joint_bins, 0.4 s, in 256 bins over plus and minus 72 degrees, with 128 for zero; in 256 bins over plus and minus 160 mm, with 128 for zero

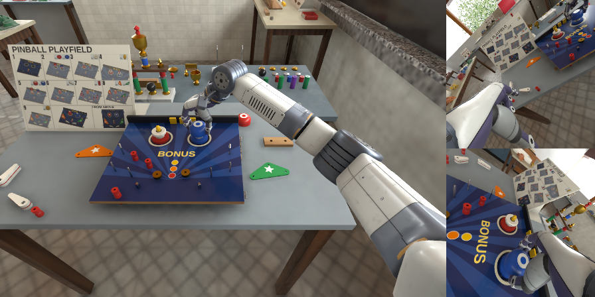R joints 68 20 -55 70 65 -69 -9, 689 -61 891, 1 -1 -100, 68 74 0, 50, tips 15 13 124, 23 78 125, 6 78 125, -10 43 56, -22 42 51. L joints -26 67 59 128 82 -91 13, 377 442 1006, 0 0 -100, -99 10 0, 72, tips 15 13 123, 15 -106 124, 6 -43 75, -10 -40 66, -22 -39 59. Torso joints 619. Base. Head -13 44. Camera 129 -18 1334, 70 -16 -69, -22 -98 0

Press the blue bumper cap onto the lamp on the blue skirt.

129 128 128 129 128 127 129 99 127 107 133 129 139 130 128 139 131 128 128 128 128 128 128 128 128 128 128 128 128 128 190 128 128 128 128 128 128 128 128 128 128 128 128 128 128 128 128 128 128 128 128 128
